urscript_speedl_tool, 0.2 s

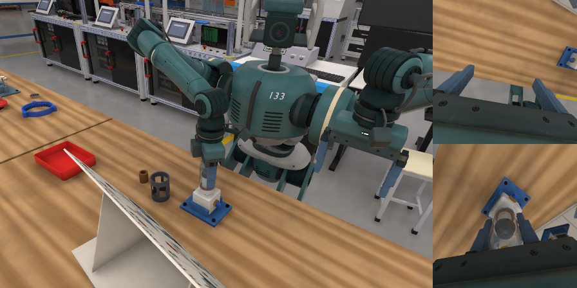R 5 449 570, 0 100 0, 27 0 -96, 44. L 278 316 422, 0 100 0, -83 0 56, 110. Base. Camera 560, 3 52 85, 100 -6 0

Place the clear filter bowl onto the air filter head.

speedl(in_tool([0.001, 0.003, 0.001, -0.01, 0.00, 1.90]), a=5) # right
rq_move(176) # right
speedl(in_tool([0.000, 0.000, 0.000, 0.00, 0.00, 0.00]), a=5) # left
rq_move(0) # left
set_base([0.000, 0.000, 0.00])
